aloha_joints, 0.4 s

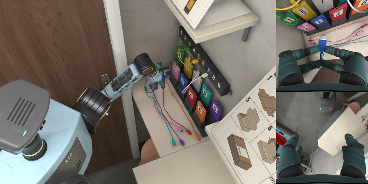R joints 150 29 -103 96 144 -103 -23, 330 -82 565, 0 0 -100, 0 100 0, 112, tips 19 -66 131, 19 66 131, -19 66 131, -19 -66 131. L joints -29 14 76 134 26 -107 71, 138 612 242, 9 48 -88, 54 -76 -36, 9, tips 19 12 108, 19 -13 109, -19 -7 105, -19 5 106. Torso joints 850. Base. Camera 502 -124 1240, -34 50 -80, 87 49 -6
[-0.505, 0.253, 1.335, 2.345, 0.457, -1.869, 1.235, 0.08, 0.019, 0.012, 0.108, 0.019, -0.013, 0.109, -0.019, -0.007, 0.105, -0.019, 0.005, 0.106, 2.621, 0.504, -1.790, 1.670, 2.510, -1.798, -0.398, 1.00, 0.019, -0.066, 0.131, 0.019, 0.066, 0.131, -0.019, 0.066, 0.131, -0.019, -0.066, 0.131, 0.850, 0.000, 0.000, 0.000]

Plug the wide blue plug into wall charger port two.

[-0.508, 0.396, 1.625, 2.204, 0.505, -1.856, 1.180, 0.00, 0.019, -0.001, 0.098, 0.019, 0.008, 0.091, -0.019, 0.005, 0.094, -0.019, -0.007, 0.094, 2.622, 0.504, -1.790, 1.671, 2.510, -1.798, -0.397, 1.00, 0.019, -0.066, 0.131, 0.019, 0.066, 0.131, -0.019, 0.066, 0.131, -0.019, -0.066, 0.131, 0.850, 0.000, 0.000, 0.000]
